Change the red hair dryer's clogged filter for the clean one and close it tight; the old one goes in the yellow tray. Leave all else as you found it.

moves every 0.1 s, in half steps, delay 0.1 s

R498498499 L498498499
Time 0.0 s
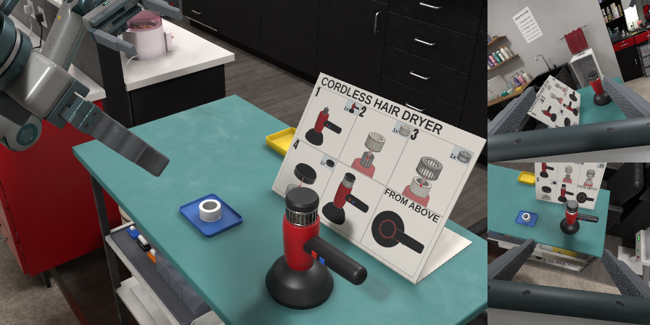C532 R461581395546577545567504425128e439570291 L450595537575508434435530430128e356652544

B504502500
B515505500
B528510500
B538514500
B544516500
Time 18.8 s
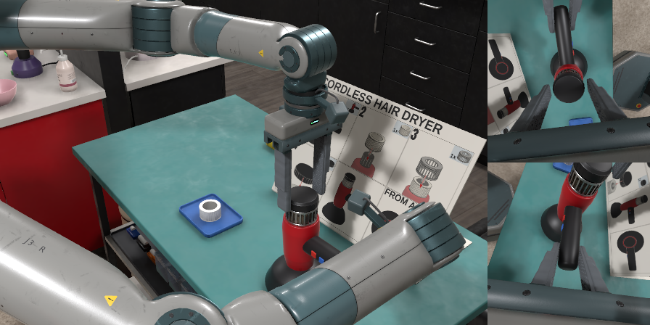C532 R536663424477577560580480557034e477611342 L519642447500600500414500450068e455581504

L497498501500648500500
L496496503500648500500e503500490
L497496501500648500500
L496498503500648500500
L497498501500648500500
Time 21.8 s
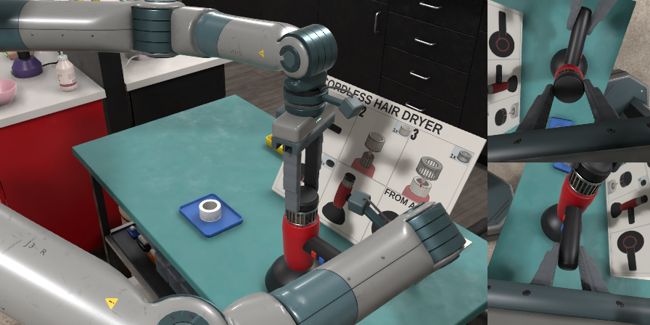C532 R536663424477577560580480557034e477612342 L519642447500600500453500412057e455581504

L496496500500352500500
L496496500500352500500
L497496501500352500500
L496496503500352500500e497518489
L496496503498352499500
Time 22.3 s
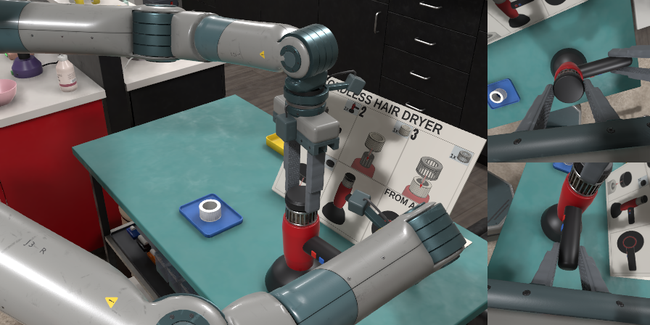C532 R536663424477577560580480557034e477612342 L519642447500600500553501415057e455584503

L495496502500352500500
L495496502500352500500
L496496500500352500500
L497496501500352500500
L497496501500360500500
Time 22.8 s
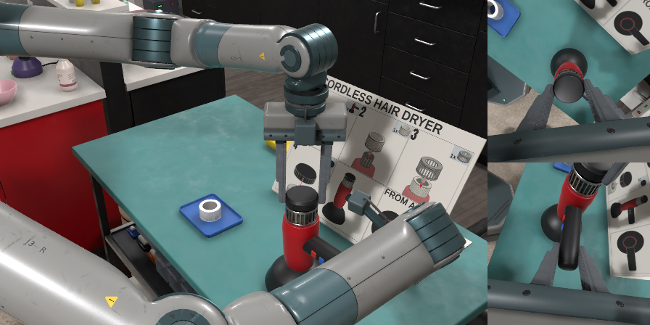C532 R536663424477577560580479557034e477611342 L519642447500600500600500502057e455587502

L496496503500398500500
hold
hold
L495498502500492500500
hold
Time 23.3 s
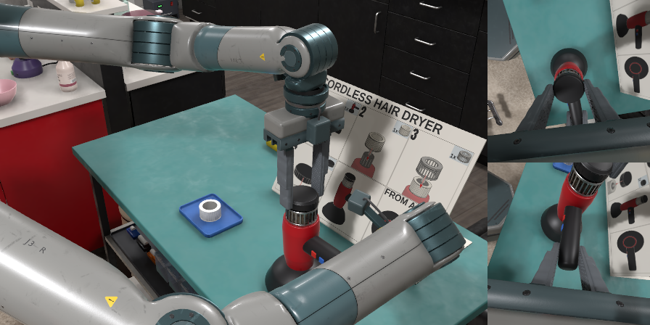C532 R536663424477577560580480557034e477611342 L519642447500600500584500554057e455589501

hold
hold
L497498501500504500512
L497498501500514500500
L497498501500552500500
L496498503500592500500
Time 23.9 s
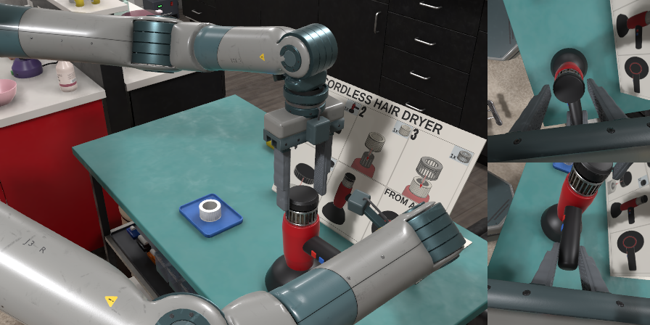C532 R536663424477577560580480557034e477611342 L519642447500600500585500553069e455589501

L496498503500620500500
L496496503500634500500
L497498501500638500500
L497498501500642500500e500490496
L497498501498642499500
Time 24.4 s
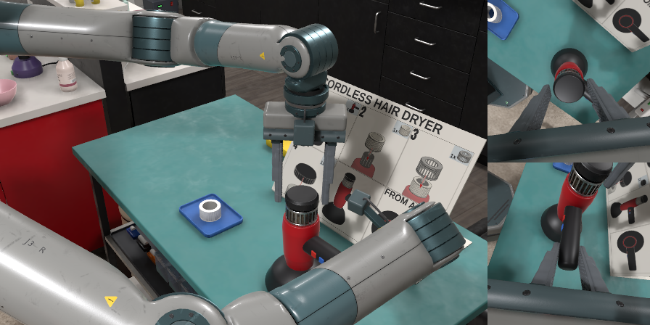C532 R536663424478577560580480557034e477611342 L519642447499600500598501478069e455586502

L497498501498642499500
L496498503498642499500
L496498503500642500500
L495498502500642500500
L497498501500640500500
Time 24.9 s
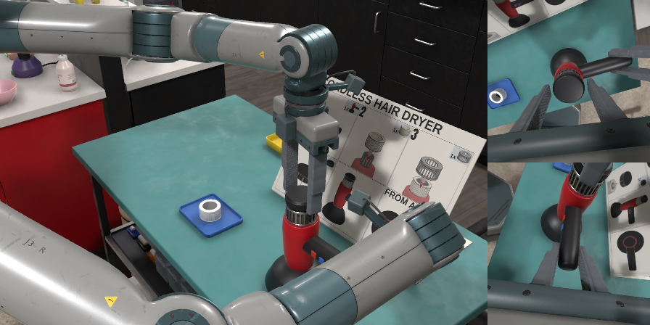C532 R536663424478577560580480557034e477611342 L519642447500600500534500406069e455584503

L497498501500640500500
L497498501500642500500
L497498501500642500500
L497498501498642499500e502498496
L497498501498642499500
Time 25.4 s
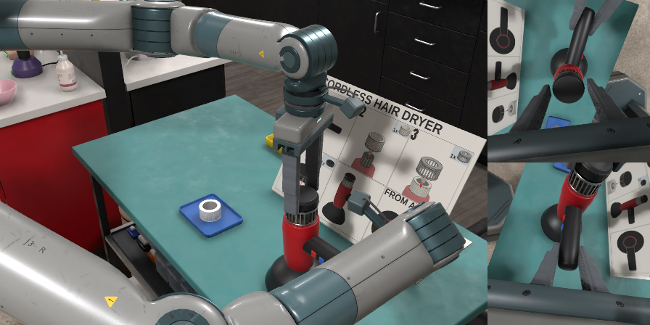C532 R536663424478577560580480557034e477611342 L519642447500600501440500420069e455581503

L496498503500642500500
L496498503500642500500
L495498502500634500500
L497498501500596500500
L497498501500546500460
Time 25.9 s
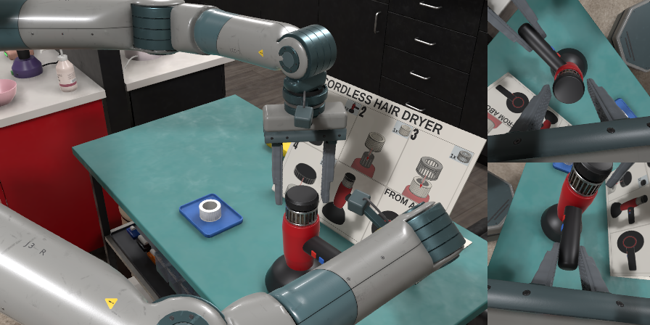C532 R536663424478577560580480557034e477612342 L519642447500600500400500506069e455580504

L497498501500478500460
L496498500500422500460
L496498500500384500490
L496498500500370500490e500512487
L495498502500364500490
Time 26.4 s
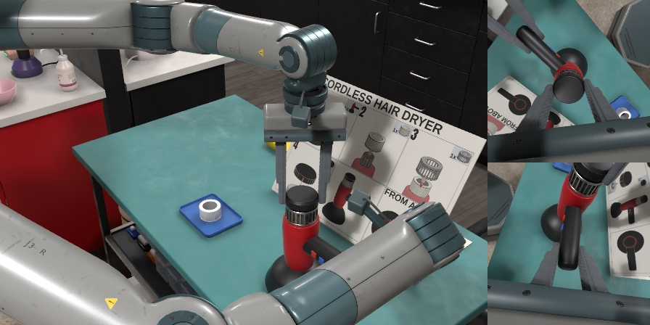C532 R536663424477577560580480557034e477612342 L519642447500600500400500493057e455580504

L496498503500364500500
L496498503500362500500
L497498501500362500500
L496498500500362500500
L496498500498362499500e500514491
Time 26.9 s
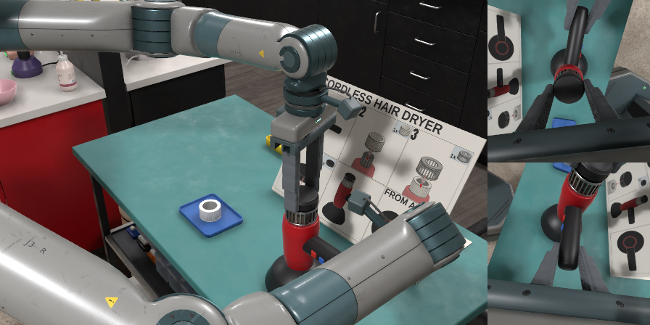C532 R536663424477577560580480557034e477612342 L519642447500600500448500414057e455581504

L496498500498362499500
L496496500500364500500
L496496500500364500500
L496496500500364500500
L496496503498362499500
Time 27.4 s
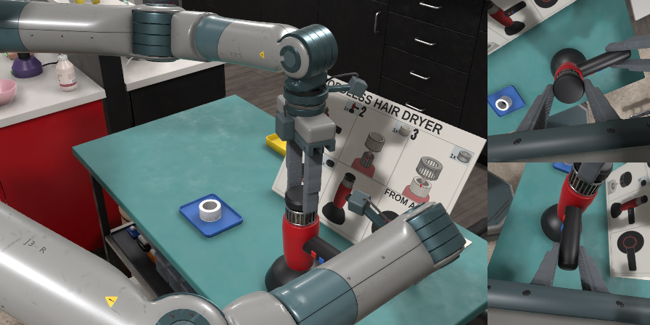C532 R536663424477577560580479557034e477611342 L519642447500600500541501409057e455584503

L496498503498362499500e500516491
L496496503498362499500
L497496501500362500500
L496496500500362500500
L496496500501368498500
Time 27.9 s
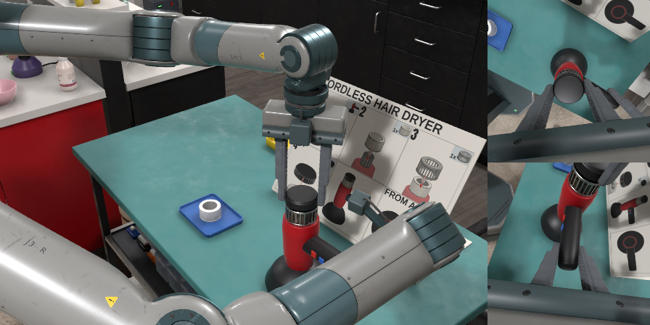C532 R536663424477577560580480557034e477612342 L519642447500600500598500482057e455586502

L496494503500402500500
L496494503500440500500e500508487
L497494501
hold
hold
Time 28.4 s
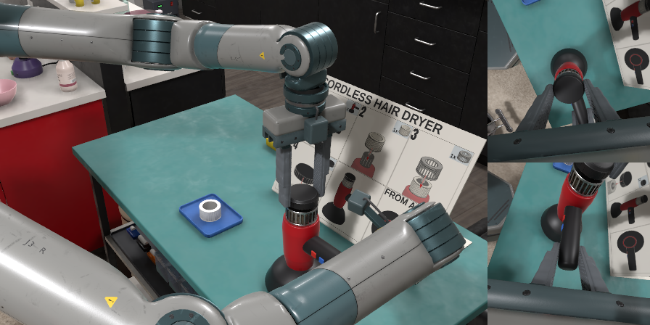C532 R536663424477577560580480557034e477612342 L519641447500600500590500544057e455588501

hold
hold
L496484503
L496470507500502500500
L499456531500512500500
L502454562500526500500
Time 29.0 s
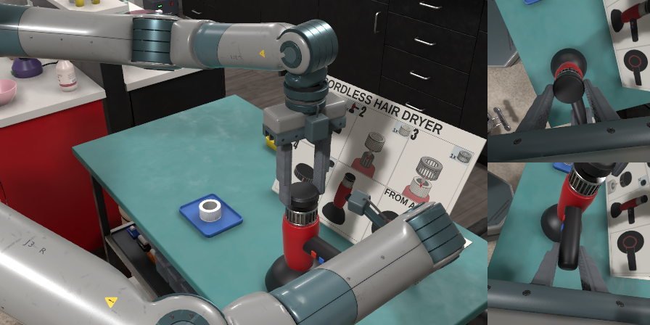C532 R536663424477577560580480557034e477612342 L519639447500600500590500545057e455587501

L505470593498534499500
L509490613498540499500
L509518617500542500500
L507540607500544500500
L505564590502544501500
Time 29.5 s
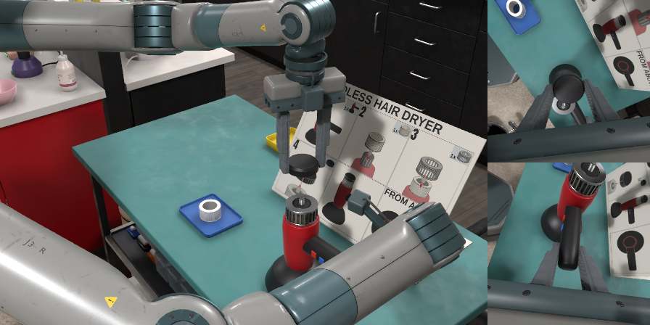C532 R536663424477577560580480557034e477612342 L521635464500600500597500523057e454585515

L505584573500544500500
L502604553500544500500
L499618536500542500500
L498624521501540498500
L498628512501540498500
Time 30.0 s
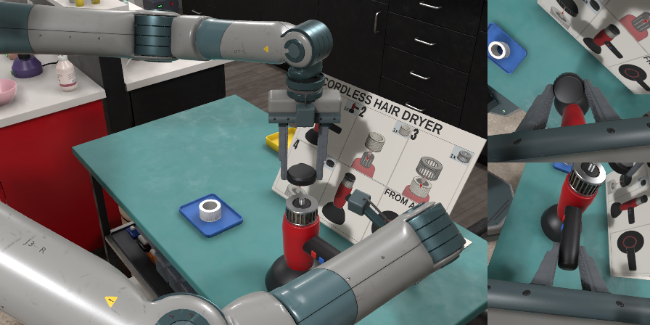C532 R536663424477577560580480557034e477612342 L522653478499600500600501492057e450593524

L498628508501538498500
L496626507500538500500
L497612505498534499500
L497594505499528497500
L498560504499518497500
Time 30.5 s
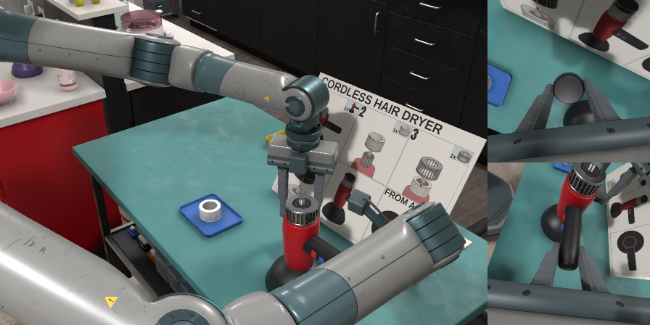C532 R536663424477577560580480557034e477612342 L522679480499600500594501466057e448605522

L496530503
L496510503
hold
hold
hold
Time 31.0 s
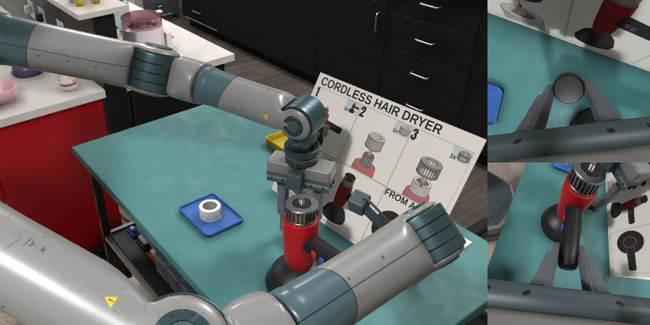C532 R536663424477577560580480557034e477612342 L522687481500600500591500459057e447609521

L497510501
L497522501
L497528501
L497524501
hold
hold
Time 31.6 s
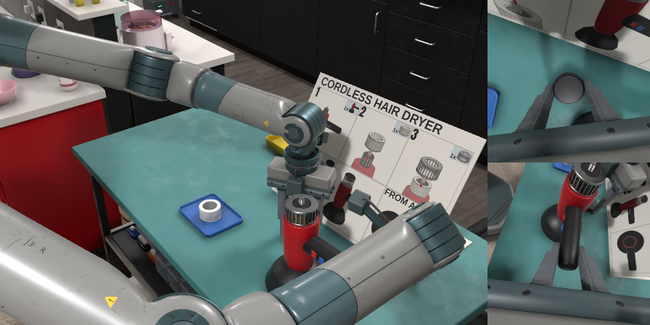C532 R536663424477577560580480557034e477612342 L522691481500600500591500459057e447611519

hold
hold
L497500501500500500518
hold
hold
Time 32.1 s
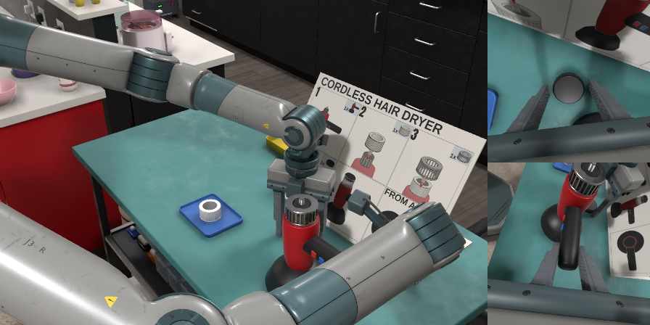C532 R536663424477577560580480557034e477612342 L522692481500600500591500459075e447611519

hold
L497490501
L497480501
L497458501501508498504
L497434501503522495500
L499414502505534491500
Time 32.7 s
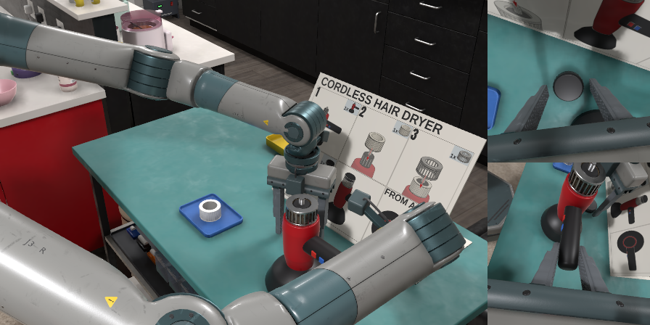C532 R536663424477577560580480557034e477612342 L522689480500600500590500457079e447610520

L500404500504542488500
L501400498505546487500
L501398498505546487500e505456530
L499398497506546489500
L499398497506546489500
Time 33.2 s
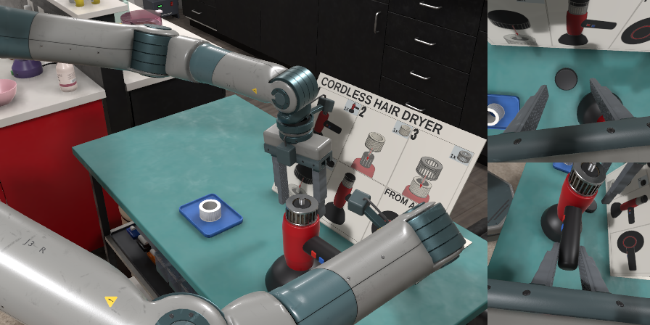C532 R536663424477577560580480557034e477612342 L523669480510600503573495432079e447601528

L500398496506546489500
L499402493506546488500
L498408490506546488500
L496414482504546488500
L496424473504546488500
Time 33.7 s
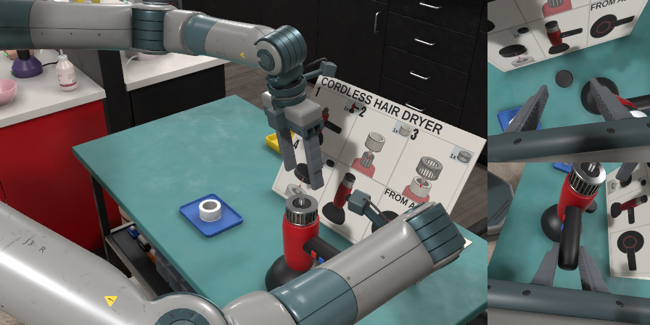C532 R536663424477577560580480557034e477611342 L524650478519598503547493412079e448591534

L495432466504546488500
L494444456506546488500
L491452448506546488500
L490462438506546488500
L488472428504546488500
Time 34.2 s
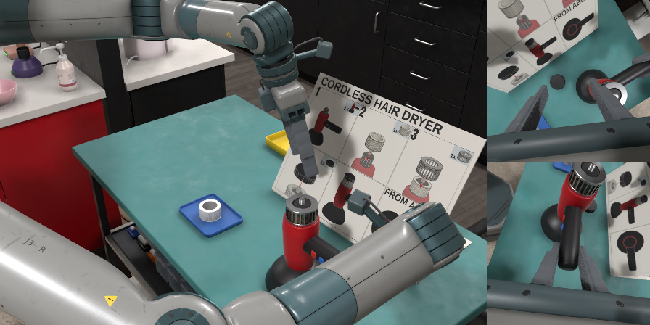C532 R536663424477577560580480557034e477611342 L523638470527596499515494401079e448584534

L486482418504546488500
L485494413505546487500
L485502413505544487500
L485510420504540488500
L488512437502530492500
